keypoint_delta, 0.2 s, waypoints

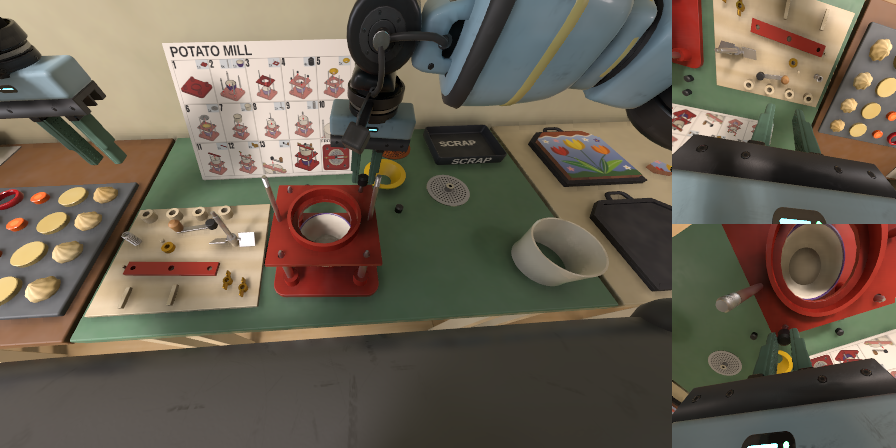R 49 284 293, 0 100 0, -99 0 10, 18. L -358 228 280, 1 100 0, -100 1 -7, 26. Base. Head -4 56. Camera 452, 0 83 55, 100 0 0

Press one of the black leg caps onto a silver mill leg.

R500500500482501502518501499 L499500499502500501502500500 B500500500 E500499
